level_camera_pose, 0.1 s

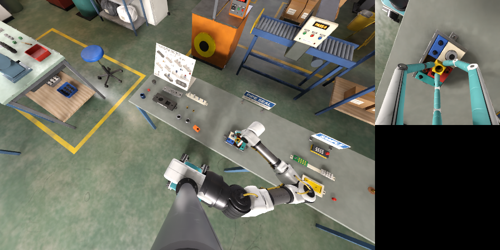R 406 1003 255, 0 100 3, 50 -3 86, 29, tips 0 -15 198, 20 12 200, -21 11 199. Base. Camera 1066, -1 93 36, 100 1 0
R602751314500600503550497586029t500500500i500500500m500500500 B500500500

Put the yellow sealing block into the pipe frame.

R601749314500600503550497586041t500489501i507504500m493505500
